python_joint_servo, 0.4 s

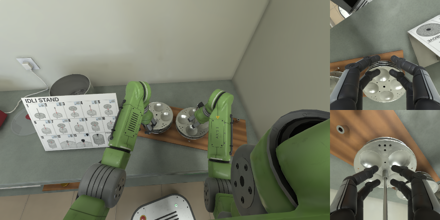R joints 25 -29 52 90 148 123 11, 438 -313 115, 29 6 -96, -24 97 -1, 28, tips 18 -22 147, 18 22 146, -18 20 145, -18 -19 145. L joints -32 0 63 40 130 134 28, 477 -47 130, -3 3 -100, 69 72 0, 22, tips 18 20 146, 18 -18 146, -18 -19 145, -18 18 146. Torso joints 769. Base. Camera 101 -25 804, 54 -18 -82, -32 -95 0
right.servo_j([0.433, -0.510, 0.915, 1.575, 2.576, 2.154, 0.201])
right.gripper.move(0.028)
right.move_thumb(0.018, -0.022, 0.147)
right.move_index(0.018, 0.022, 0.146)
right.move_middle(-0.018, 0.020, 0.145)
right.move_ring(-0.018, -0.019, 0.145)
left.servo_j([-0.557, 0.008, 1.104, 0.700, 2.266, 2.341, 0.494])
left.gripper.move(0.022)
left.move_thumb(0.018, 0.020, 0.146)
left.move_index(0.018, -0.018, 0.146)
left.move_middle(-0.018, -0.019, 0.145)
left.move_ring(-0.018, 0.018, 0.146)
torso.move(0.769)
base.move(0.000, 0.000, 0.000)

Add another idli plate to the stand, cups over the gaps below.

right.servo_j([0.397, -0.471, 1.057, 1.471, 2.470, 2.332, -0.082])
right.move_middle(-0.018, 0.021, 0.146)
right.move_ring(-0.018, -0.021, 0.146)
left.servo_j([-0.556, 0.010, 1.102, 0.699, 2.266, 2.340, 0.494])
left.gripper.move(0.028)
left.move_thumb(0.018, 0.022, 0.146)
left.move_index(0.018, -0.022, 0.146)
left.move_middle(-0.018, -0.022, 0.146)
left.move_ring(-0.018, 0.022, 0.146)
